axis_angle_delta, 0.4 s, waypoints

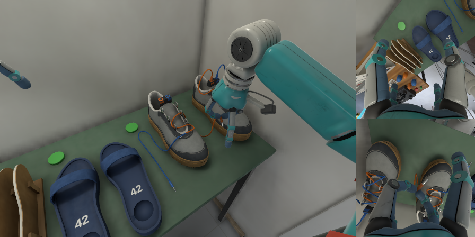R 346 -341 135, 16 -2 -99, 53 84 7, 1, tips 0 -7 112, 86 0 116, 0 8 112, -88 0 115. L 479 88 312, 0 0 -100, 0 -100 0, 126, tips 0 73 123, 73 0 123, 0 -73 123, -73 0 123. Base. Head -36 44. Camera 142 -48 462, 58 -42 -70, -59 -81 0

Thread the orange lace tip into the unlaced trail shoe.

right position: 2.6 0.2 2.5; rotation: 0.00 -0.25 -0.97 17.8; gripper: 0.0; thumb: 0.0 0.3 -0.2; index: 0.0 0.0 0.0; middle: 0.0 -0.5 -0.3; ring: -0.2 0.0 -0.2
left position: 0.0 0.0 0.0
base: -0.1 0.0 0.0
